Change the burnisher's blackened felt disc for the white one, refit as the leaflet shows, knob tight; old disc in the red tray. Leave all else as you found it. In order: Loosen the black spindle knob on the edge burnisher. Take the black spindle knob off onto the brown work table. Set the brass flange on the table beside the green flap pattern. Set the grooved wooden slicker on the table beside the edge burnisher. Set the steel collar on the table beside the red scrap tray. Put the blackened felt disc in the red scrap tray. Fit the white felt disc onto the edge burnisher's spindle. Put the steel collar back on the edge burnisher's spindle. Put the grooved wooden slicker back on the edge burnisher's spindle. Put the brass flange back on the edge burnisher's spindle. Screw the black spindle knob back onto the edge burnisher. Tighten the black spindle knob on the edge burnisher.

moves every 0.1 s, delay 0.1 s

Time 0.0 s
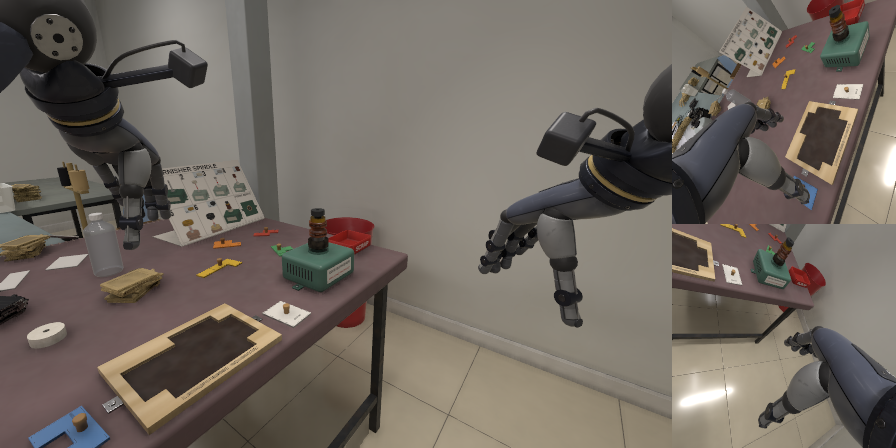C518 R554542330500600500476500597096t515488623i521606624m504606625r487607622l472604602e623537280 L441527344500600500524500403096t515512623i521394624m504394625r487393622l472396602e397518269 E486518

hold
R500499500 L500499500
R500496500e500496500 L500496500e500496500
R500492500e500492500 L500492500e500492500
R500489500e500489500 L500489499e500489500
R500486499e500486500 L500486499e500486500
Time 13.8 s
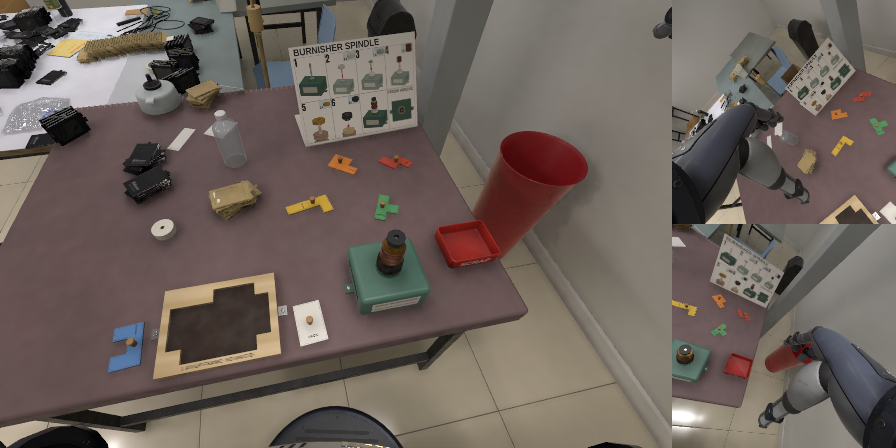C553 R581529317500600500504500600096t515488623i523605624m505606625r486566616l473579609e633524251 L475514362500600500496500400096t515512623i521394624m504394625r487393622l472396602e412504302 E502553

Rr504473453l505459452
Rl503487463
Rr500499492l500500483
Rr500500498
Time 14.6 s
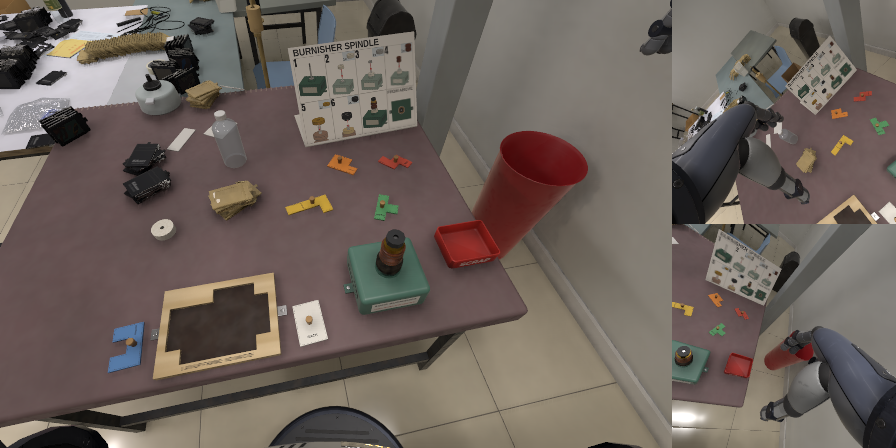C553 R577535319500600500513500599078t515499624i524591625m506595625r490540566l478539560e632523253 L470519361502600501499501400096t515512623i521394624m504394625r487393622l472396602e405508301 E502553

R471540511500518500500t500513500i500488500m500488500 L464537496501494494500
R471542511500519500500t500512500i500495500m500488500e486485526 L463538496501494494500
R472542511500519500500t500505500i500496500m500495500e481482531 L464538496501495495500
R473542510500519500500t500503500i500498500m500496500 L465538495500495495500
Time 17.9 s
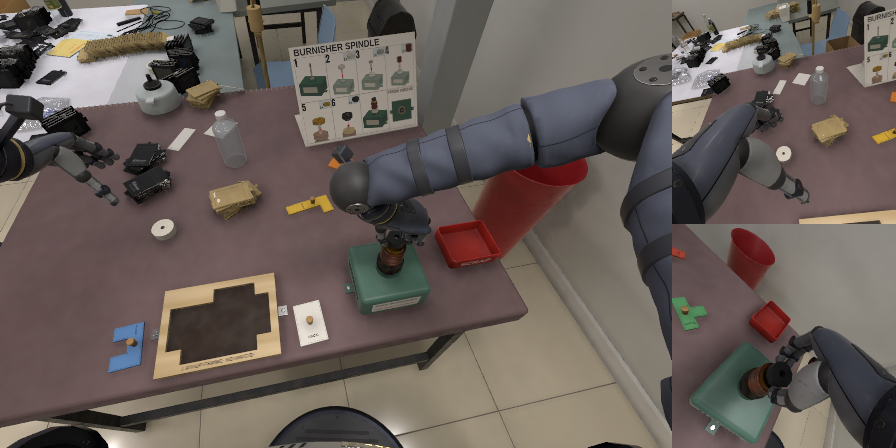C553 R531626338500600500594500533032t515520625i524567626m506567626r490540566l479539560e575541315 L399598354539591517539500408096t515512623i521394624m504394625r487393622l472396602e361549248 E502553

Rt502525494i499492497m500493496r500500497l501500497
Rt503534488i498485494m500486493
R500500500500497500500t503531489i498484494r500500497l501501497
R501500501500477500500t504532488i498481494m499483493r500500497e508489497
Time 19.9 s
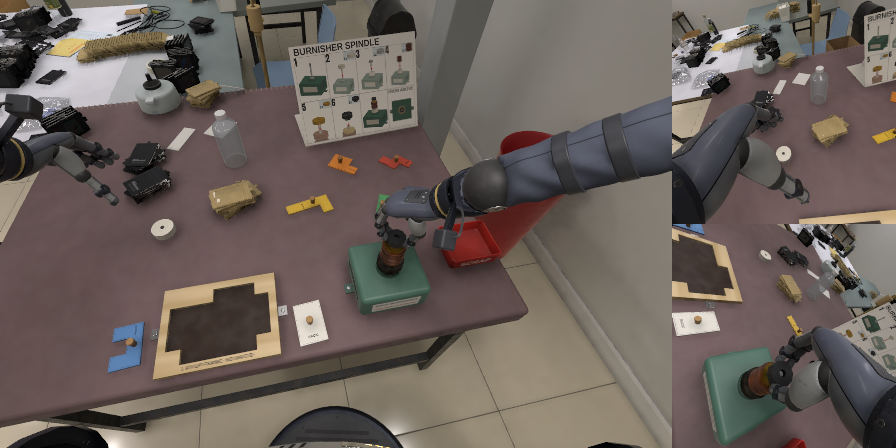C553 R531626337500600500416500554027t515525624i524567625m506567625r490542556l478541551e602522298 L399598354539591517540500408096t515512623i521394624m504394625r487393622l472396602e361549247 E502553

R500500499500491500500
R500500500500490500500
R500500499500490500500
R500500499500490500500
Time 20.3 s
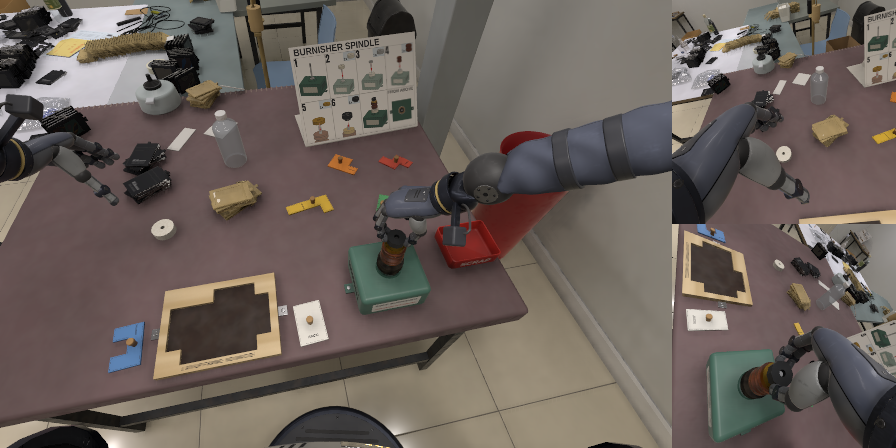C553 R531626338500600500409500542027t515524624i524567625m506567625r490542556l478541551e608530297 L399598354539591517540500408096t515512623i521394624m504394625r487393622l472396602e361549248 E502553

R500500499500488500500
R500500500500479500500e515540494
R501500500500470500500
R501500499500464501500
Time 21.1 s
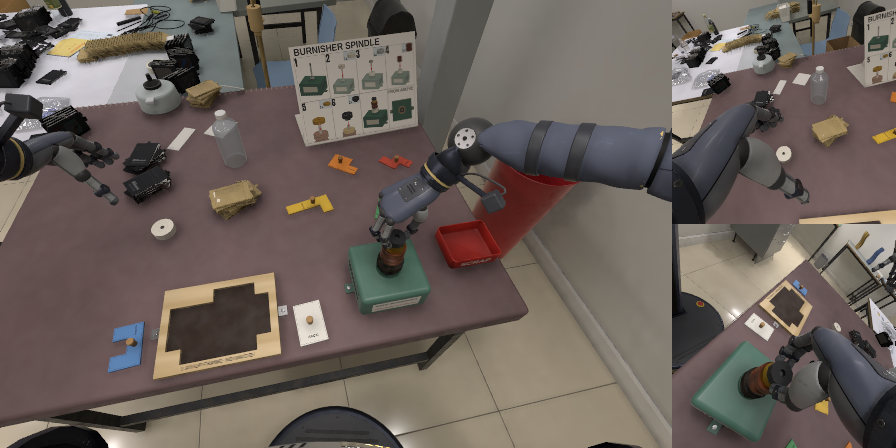C553 R531626338500600500418500443027t515525624i524568625m506567625r490542556l478541551e602553303 L399599354539591517540500408096t515512623i521394624m504394625r487393622l472396602e361549248 E502553

R501500500500446500500e457502524
R501500500500445500500
R501499500500445499500e458497517
R501500500500446499500
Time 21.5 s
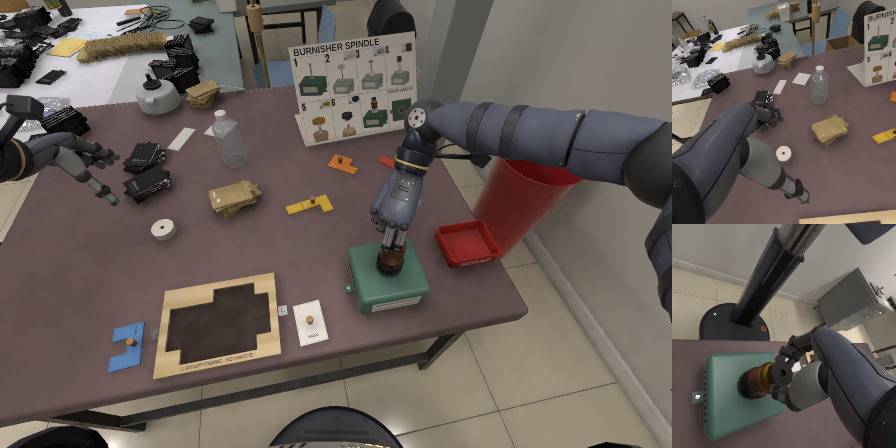C553 R531626337499600500487500401027t515525624i524568625m506567625r490542556l478541551e584553312 L399598354539591517540500408096t515512623i521394624m504394625r487393622l472396602e362549248 E502553

R501500500500446499500e468492509
R501499500501446500500
R501500500500446500500e480489505
R501499500500450499500
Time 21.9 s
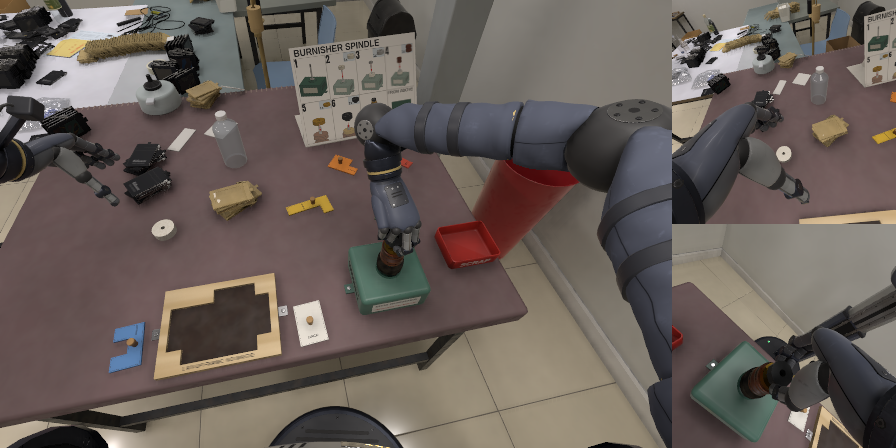C553 R531626337499600500564500423027t515525624i524567625m506567625r490542556l478541551e573550316 L399599354539591517540500408096t515512623i521394624m504394625r487393622l472396602e362549248 E502553

R501499501500469499500
R501500501500489500500
hold
hold
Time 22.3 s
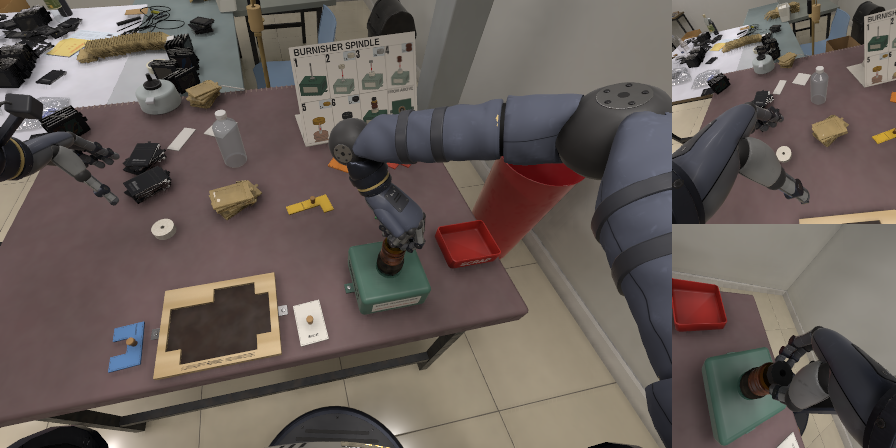C553 R531626337500600500583500444028t515524624i524567625m506567625r490542556l478541551e572548316 L399598354539591517539500408096t515512623i521394624m504394625r487393622l472396602e361549248 E502553

R501500501500502500500t501517496i498491498m500492498
R501500501500503500500t501500500i500500501m500499500
R500500501500504500500t500499500i500501500m500501500
R500500500500507500500t501498500i500503500m500502500
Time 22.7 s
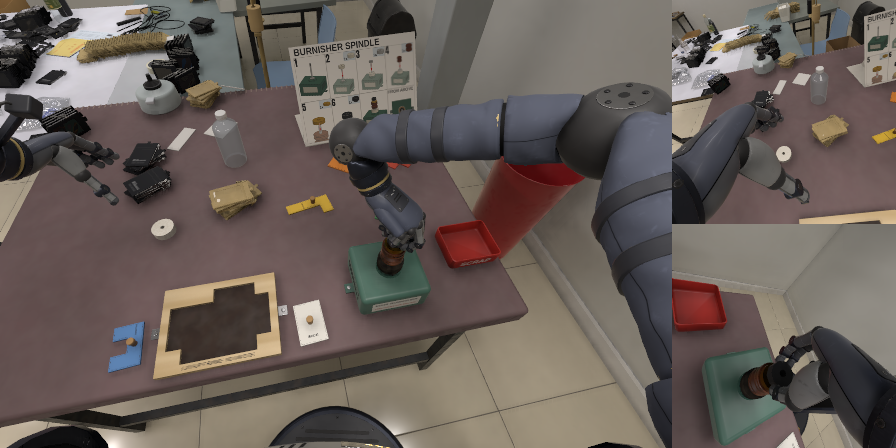C553 R531625338500600500581500442031t514522624i524569626m506568625r490542556l478541551e572548316 L399598354539591517540500408096t515512623i521394624m504394625r487393622l472396602e361549248 E502553

R500500500500525500500t501497499i500504499m500503499e504503499
R500500500500544500500t501494500i500506500m500506500r500499502l500499501
R501501500500552500500i500504500r500497503l501497503e517509496
R501501500500553501500t500498500r500499506l501498505
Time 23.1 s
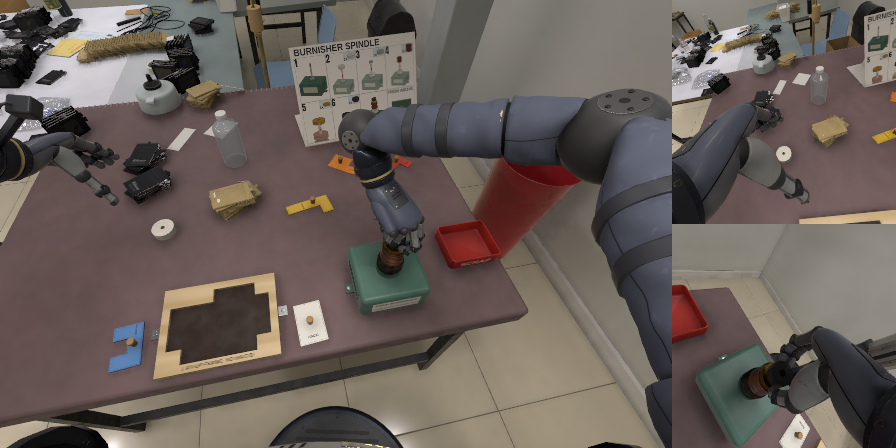C553 R531626337500600500548500412041t515518624i524574625m506573625r490541557l478541551e575551315 L399599354539591517540500408096t515512623i521394624m504394625r487393622l472396602e362549248 E502553

R501499500500554501500t500501500r500500504e530506492
R500500499500554500500r500500503l500500502
R500500499500554500500r500500502l500500502
R500500500500554501500r500500502e544501480
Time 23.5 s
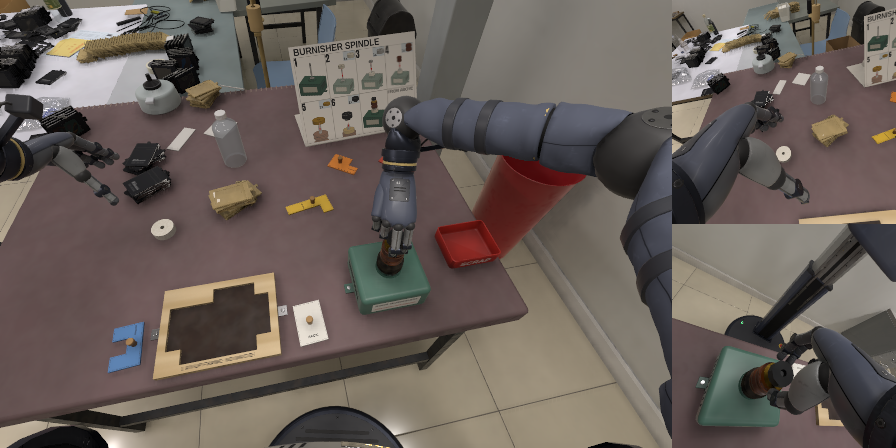C553 R531626337501600500460500408042t515518624i524575625m506575625r490540563l478539556e590554310 L399598354539591517539500408096t515512623i521394624m504394625r487393622l472396602e361549248 E502553

R500499500501554501500r500500502l501500502
R500499499501554501500r500500502e541493476
R500499499500554501500r500500502l500500502
R500499499500552501500e533485476
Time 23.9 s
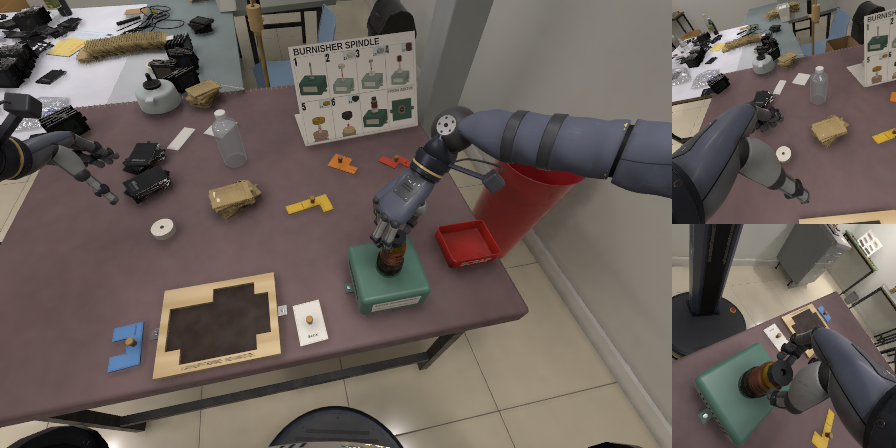C553 R531626338501600500410501457042t515518624i524575625m506575625r490540565l479539558e607551300 L399598354539591517539500408096t515512623i521394624m504394625r487393622l472396602e361549248 E502553

R500500499501544501500
R499499500501536501500
R499500500501532500500e502472496
R500500499500528500500
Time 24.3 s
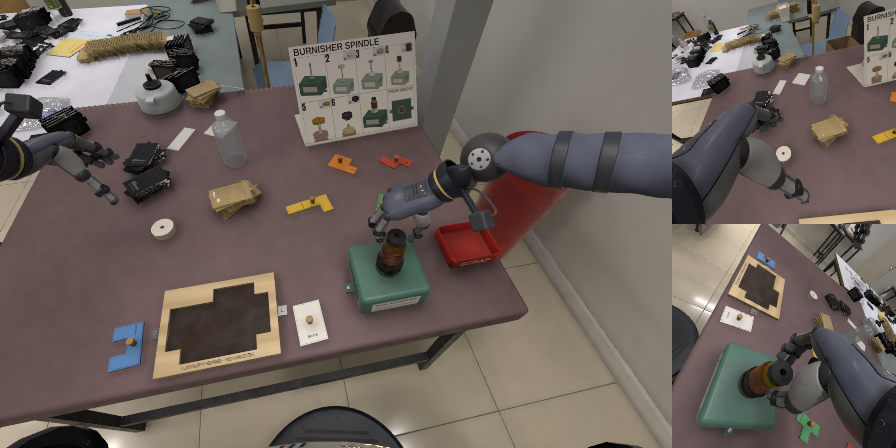C553 R531626338501600500402501519042t515518624i524575625m506575625r490540566l478539560e613541295 L399598354539591517539500408096t515512623i521394624m504394625r487393622l472396602e361549248 E502553

R500499499500524501500e494472501
R500500499500521501500e497486500
R499500499500519500500
R500500499500520500500e505509497
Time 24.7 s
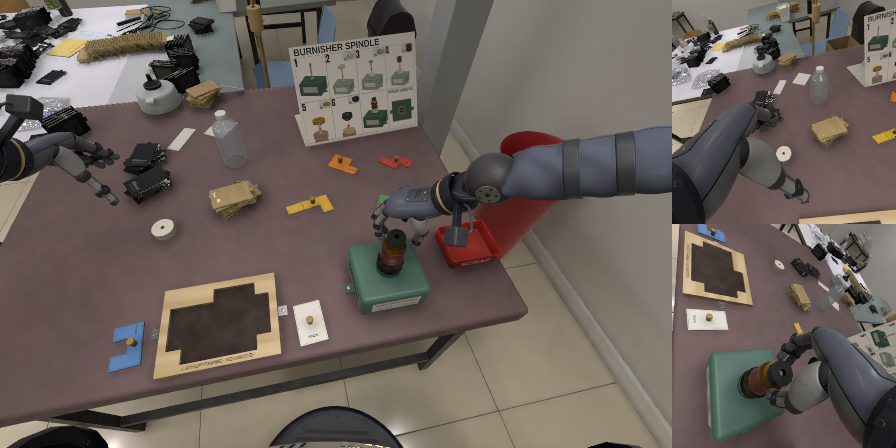C553 R531626337500600500414500552042t515518624i524575625m506575625r490540566l478539560e612535295 L399598354539591517540500408096t515512623i521394624m504394625r487393622l472396602e362549248 E502553

R500500500500523500500
R500500500500531500500
R501500501500540500500
R501499502501547500500e489525511 Le500500501
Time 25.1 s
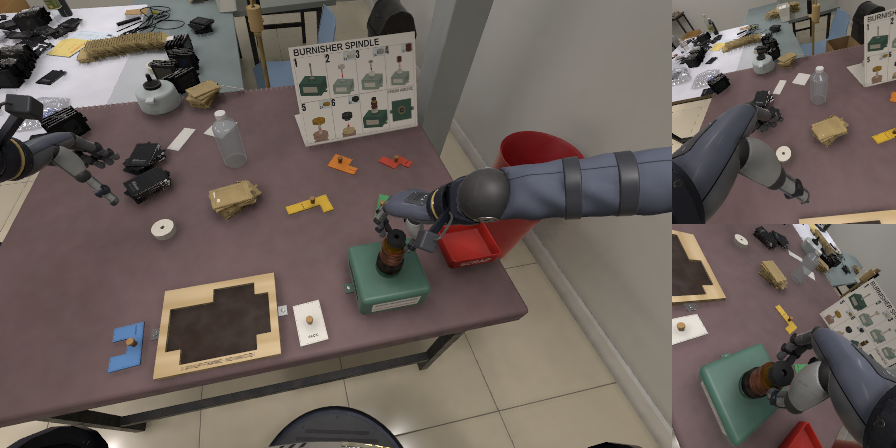C553 R531626337500600499449501586042t515518624i524575625m506575625r490540566l478539560e615546293 L399598354539591517539500408096t515512623i521394624m504394625r487393622l472396602e361549248 E502553

R499499501501551500500
R498500500500553500500e466517527
R499501500500553499500
R500500500500553499500e457516526
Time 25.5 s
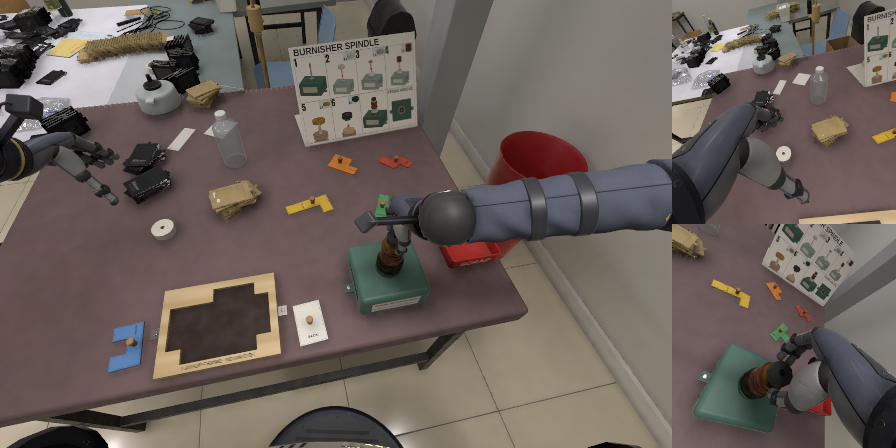C553 R531625338499600500525500597042t515518624i524575625m506575625r490540566l478539560e603554303 L399598354539591517540500408096t515512623i521394624m504394625r487393622l472396602e361549248 E502553

R500500500499554499500
R500501499499554499500e455505521
R499501498499553499500t500502500i500498500m501498500e456485520
R499499500499538499500t500510500i500495500m501495500e467480514
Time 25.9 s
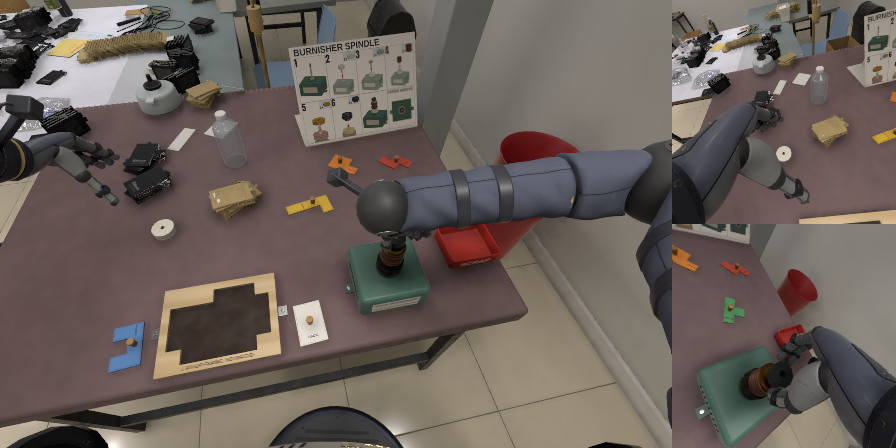C553 R531626338499600501587500549041t515518624i524575625m506575625r490540566l478539560e585556312 L399598354539591517540500408096t515512623i521394624m504394625r487393622l472396602e361549248 E502553

R499499500499518499500m500495500
R500500499499506499500t500504500i500495500m500495500e492491503
R502500499499502500500t500500499i499500500m500499500
R501500500499485500500t501507498i499497499m500496498r500500499l501500499e505486499
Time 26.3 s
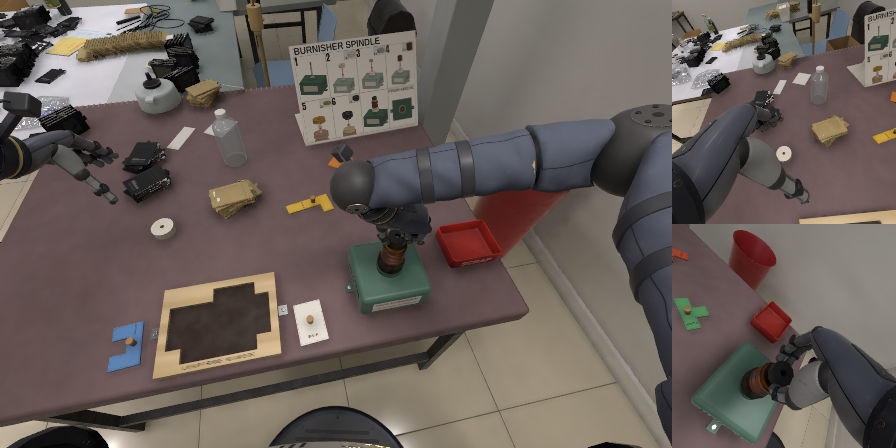C553 R531625338500600500594500533033t515523625i524570625m507571626r490540566l478539560e580551314 L399598354539591517539500408096t515512623i521394624m504394625r487393622l472396602e361549248 E502553

R500500500500463500500t501515497i499495499m500494498r500500497l501500497
R501499500500450500500t500519495i499492498m499493497
R502499499500446500500t499517496r500500497l501500497
R502499499500445500500m500493498r500500497
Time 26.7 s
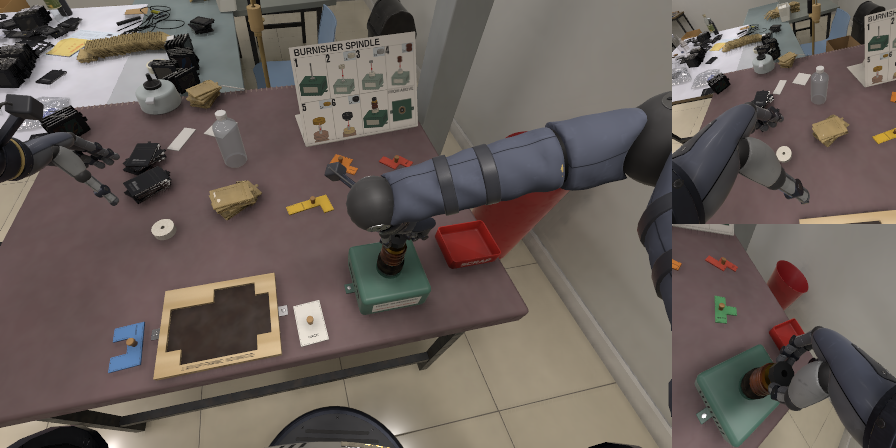C553 R531626338500600500562500579028t517525624i523568625m506569625r490540563l479539557e591545310 L399599354539591517539500408096t515512623i521394624m504394625r487393622l472396602e362549248 E502553

R502499500500445500500r500500497l501501498e544485476
R502499500500445500500t498516496r500500497l500500498e542485473
R502499500500445501500t497517496l500500498e535483473
R502500501500447501500r500501497l500500498
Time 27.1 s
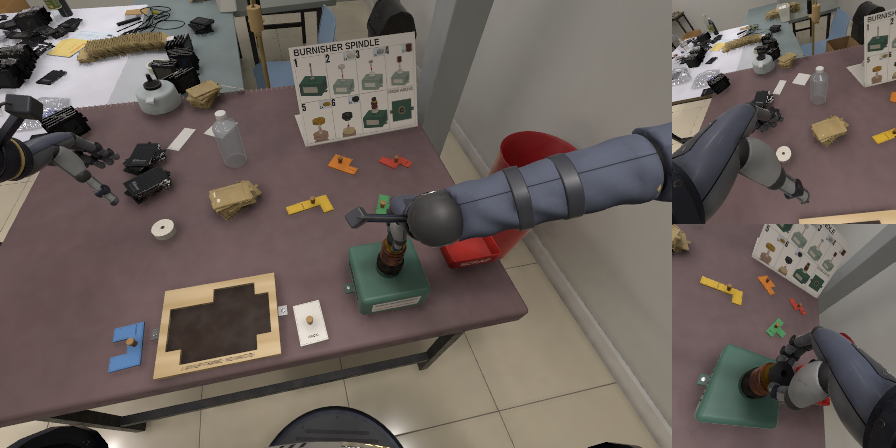C553 R530626337501600499484501599028t517526624i523568625m506569625r490540560l479539554e607538300 L399598354539591517539500408096t515512623i521394624m504394625r487393622l472396602e361549248 E502553

R502500500500449501500e506469488
R501500501501459501500
R501499502501475501500t497515496m500492498r499501499l500501499
R501499502500487500500
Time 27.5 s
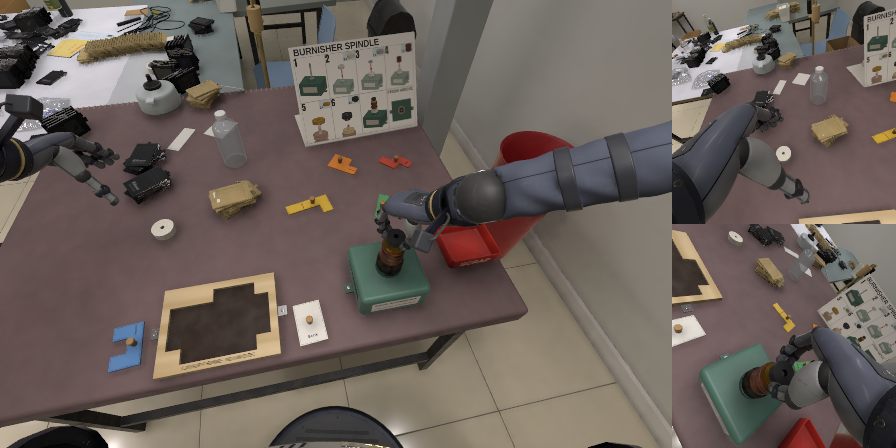C553 R531626337500600500426500568028t516526624i523569625m506570625r490541557l479539552e606526297 L399598354539591517540500408096t515512623i521394624m504394625r487393622l472396602e361549248 E502553

R501500502500490500500
R501500502500491500500r500501499l500501499e491490503
R501500502500491500500e497497501
R501500503500491500500e501502500
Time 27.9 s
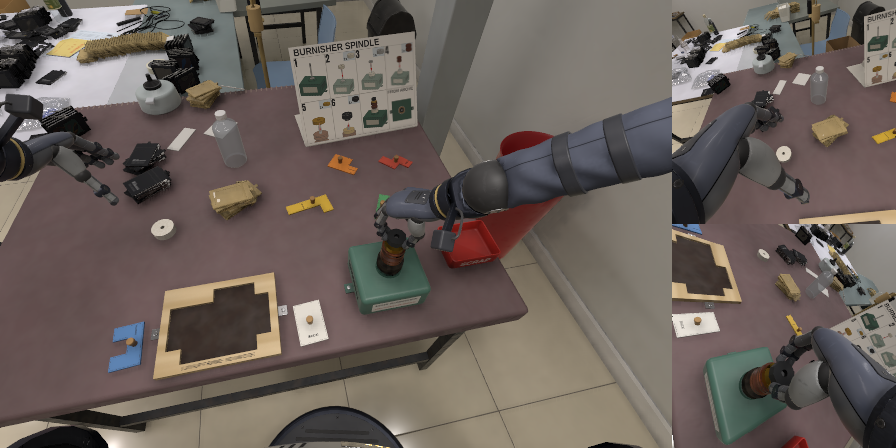C553 R531626337500600500417500556028t516526624i523569625m506570625r490542557l478541551e602522298 L399598354539591517540500408096t515512623i521394624m504394625r487393622l472396602e362549248 E502553

R501500503500491500500e505505499
R500500503500491500500
R500500503500491500500
R500500502500490501500
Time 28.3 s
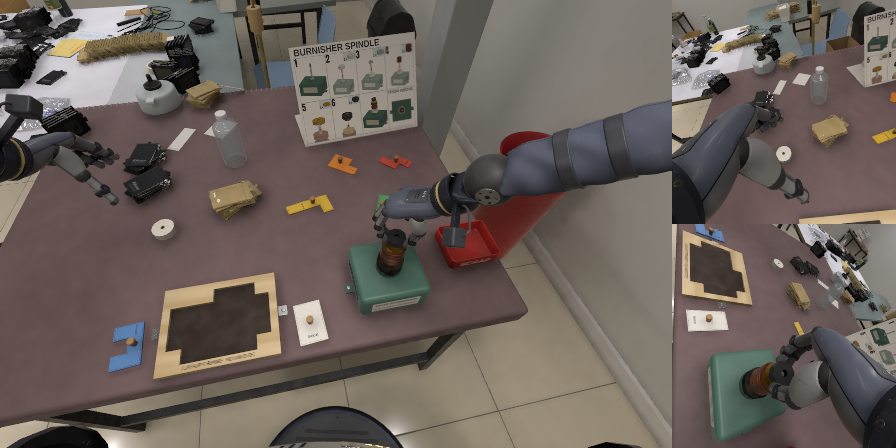C553 R531626337501600500410501544028t516526624i523568625m506570625r490542556l478541551e607528298 L399598354539591517540500408096t515512623i521394624m504394625r487393622l472396602e362549248 E502553

R500500502500490501500t496516495i500494499r500501499l500501500
R500500503500482500500e516538494
R500500503501472500500
R501500502500466501500
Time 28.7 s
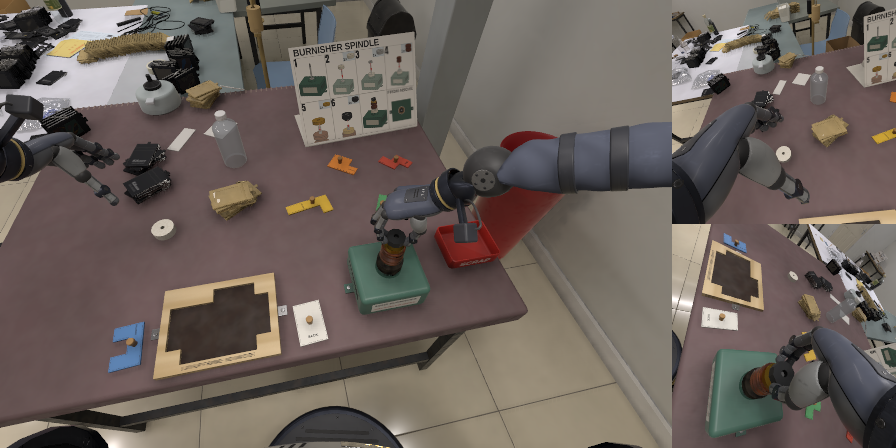C553 R531626337501600500402501522028t515525624i524568625m507570625r490543556l478542551e613543295 L399599354539591517539500408096t515512623i521394624m504394625r487393622l472396602e361549248 E502553

R501500503500459500500
R500500503500451500500e476518520
R499499503500446501500
R498499502499445500500e460509526
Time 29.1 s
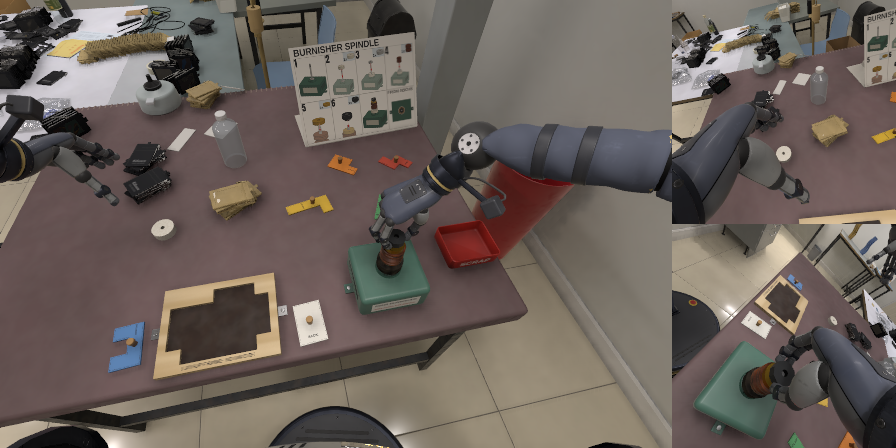C553 R531625337500600501409501458028t515526624i524568625m507570625r490543556l478542551e604551302 L399598354539591517540500408096t515512623i521394624m504394625r487393622l472396602e361549248 E502553

R498499502499445500500
R498500501500445500500e453501524
R498499500500445500500
R497499500500445499500e459496515
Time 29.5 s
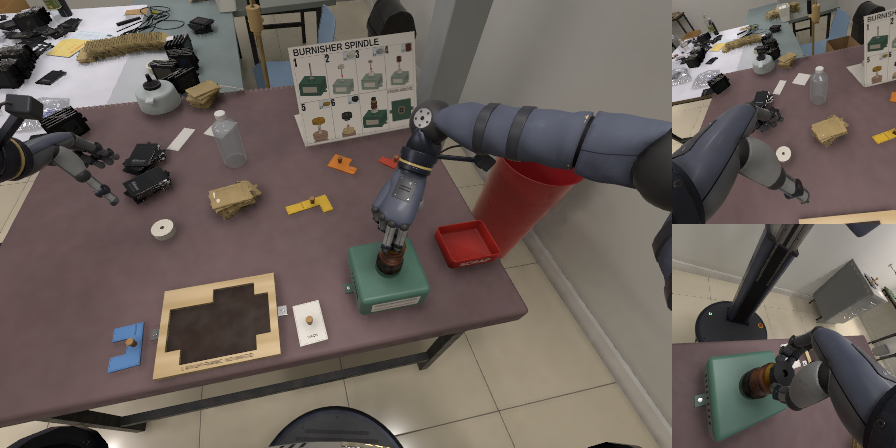C553 R531626337500600501470500405028t514526624i524568625m507570625r490543556l478542551e586553312 L399599354539591517540500408096t515512623i521394624m504394625r487393622l472396602e361549248 E502553

R497499500500445499500t499516496
R498499499500445500500e471491508
R498499499499445500500
R498499498500446499500e483489504
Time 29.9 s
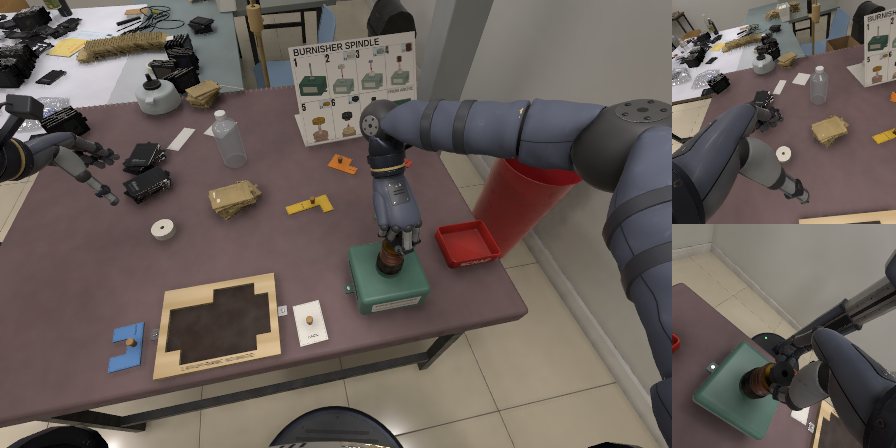C553 R531626338499600500558500418028t514525624i524568625m507570625r490543556l478542551e574550315 L399599354539591517540500408096t515512623i521394624m504394625r487393622l472396602e361549247 E502553

R498499498500461499500
hold
R500499498499496500500
hold
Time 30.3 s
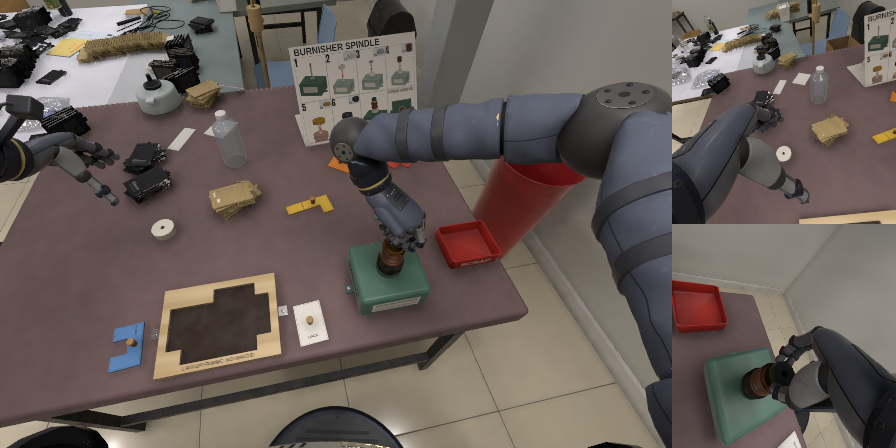C553 R531626338500600500582500443028t515525624i524568625m507570625r490543556l478542551e571548316 L399599354539591517539500408096t515512623i521394624m504394625r487393622l472396602e361549247 E502553

hold
R499499497500501500500t499515496i499495499
R500500498500502500500t500507499i499498500m500497499
R500500498500503500500t500499500i500501500m500501500
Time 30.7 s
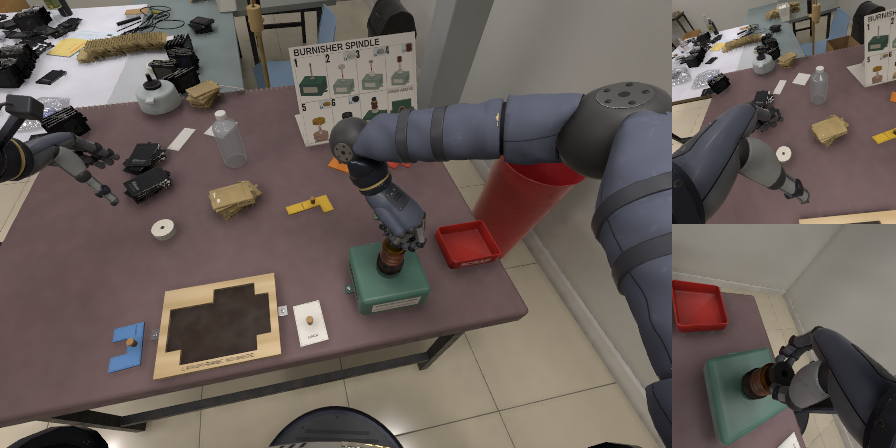C553 R531626338500600500582500442029t515525624i524568625m507570625r490543556l478542551e571548316 L399599354539591517539500408096t515512623i521394624m504394625r487393622l472396602e361549247 E502553

R499499498500507500500t500498500i500502500m500502500
R499500498500524500500t500498500i500503500m500503500e504504499
R500500499500543501500t500497500i500504500m500504500
R501500500500552501500t500495500i500504500r500499502l500499501e517511497
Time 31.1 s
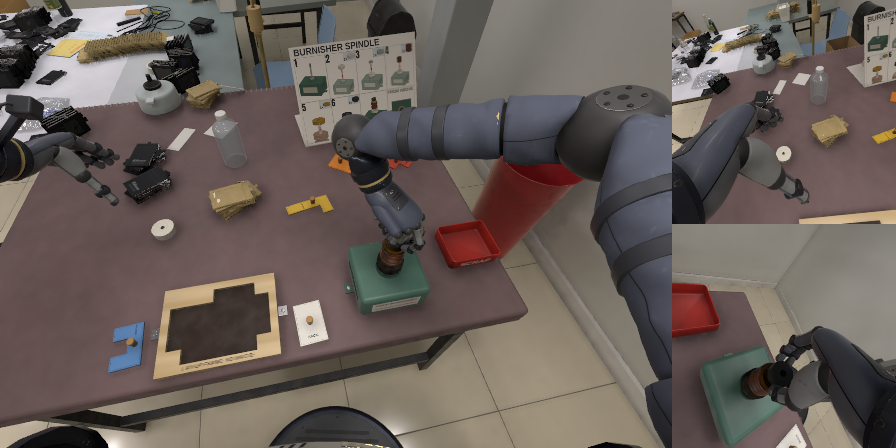C553 R531625338500600501556500417036t515522624i524572625m507574625r490543556l478542551e574550316 L399599354539591517540500408096t515512623i521394624m504394625r487393622l472396602e362549248 E502553

R501500500500553500500t500496500r500498506l501497503
R501500500500553500500t500498500r500499504l501498506e528505492
R501500500500554501500i499501500r500497504l501499503
R500500499500554501500r500498504l500500502e541503484
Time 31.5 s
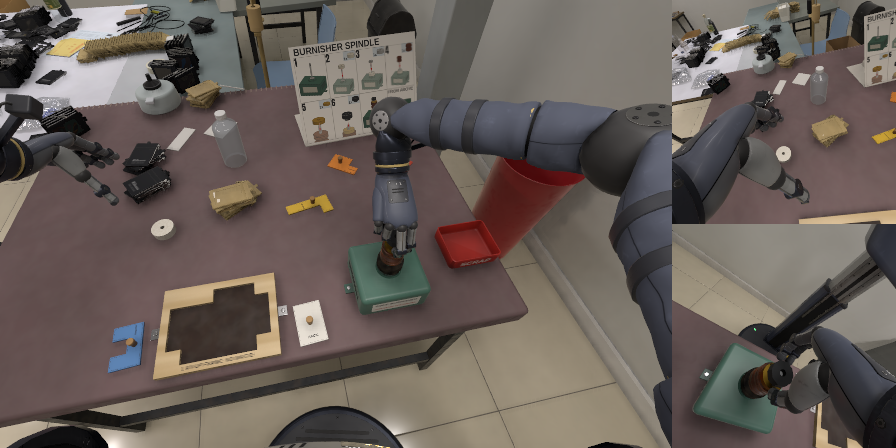C553 R531626338501600500489500401042t515518624i524575625m507575626r490541560l479540555e586553312 L399599354539591517540500408096t515512623i521394624m504394625r487393622l472396602e361549248 E502553

R500500499500553501500l500500502
R501499500500553501500e544497477
R501499500500554501500r500500502l500500502
R500500500501554500500r500501502e538491474
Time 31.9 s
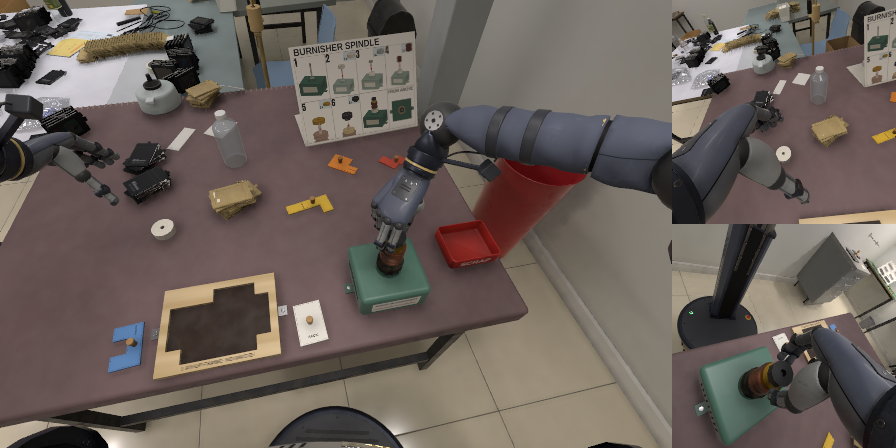C553 R531625338501600500414500448042t515518624i523575625m507575626r490539564l478540558e603552302 L399598354539591517539500408096t515512623i521394624m504394625r487393622l472396602e361549248 E502553

R500500499501552500500l500500502e532484476
R500499499501544501500l501500501
R500500499501536501500e514479487
R499500500501532501500
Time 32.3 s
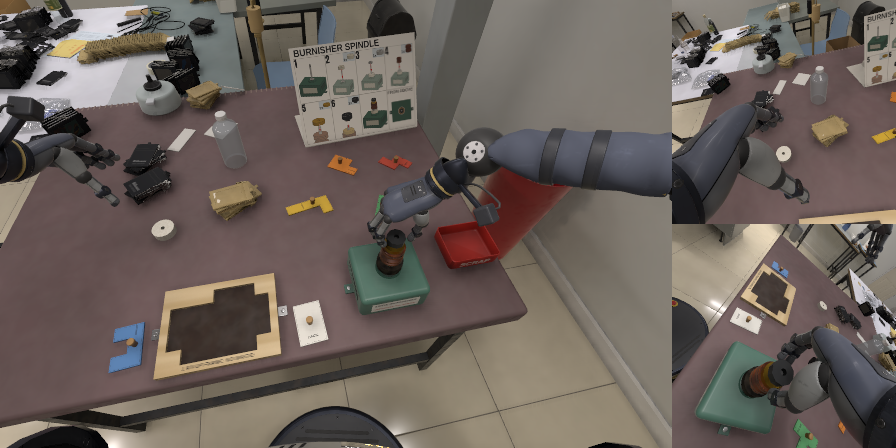C553 R531626338501600500400501507042t515518624i523575625m507576626r490540566l479539559e613545295 L399599354539591517540500408096t515512623i521394624m504394625r487393622l472396602e361549248 E502553

R499499500500528501500e494468501
R499499499500523500500e493471502
R500499499500521500500e495485501
R500500499499520500500
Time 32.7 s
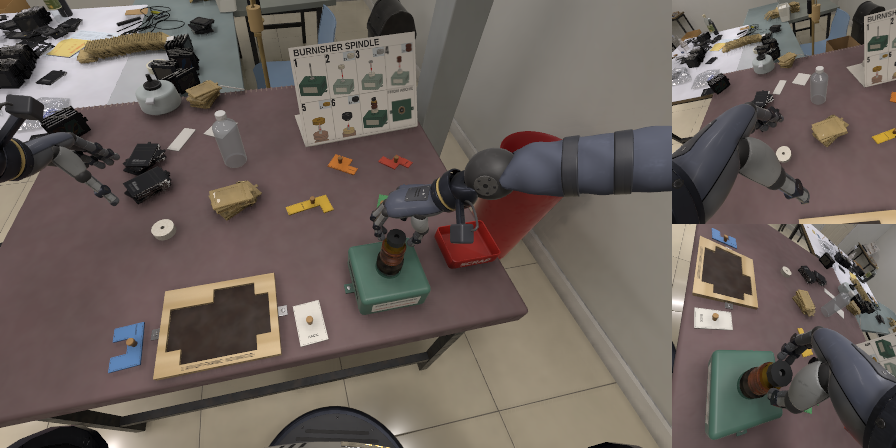C553 R531625337501600500411500545042t515518624i523575625m507576626r490540566l479540559e611534295 L399599354539591517539500408096t515512623i521394624m504394625r487393622l472396602e361549248 E502553

R500500500500520500500
R501501500500522500500
R501500500500530500500e508528496
R500500501500538500500
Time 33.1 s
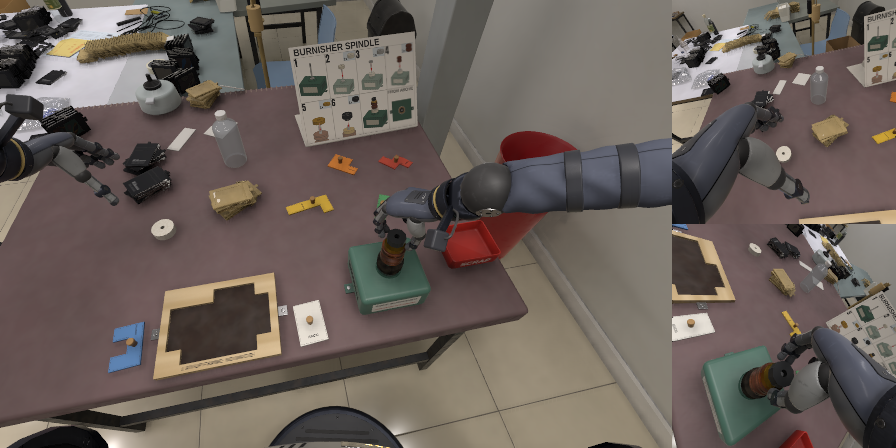C553 R531626337500600499435501576042t515518624i523575625m507576626r490540566l479540559e615542293 L399598354539591517539500408096t515512623i521394624m504394625r487393622l472396602e361549248 E502553

R500499501501545500500e490525511
R499500501501550500500
R499500501501553499500e467517527
R499500500500554499500
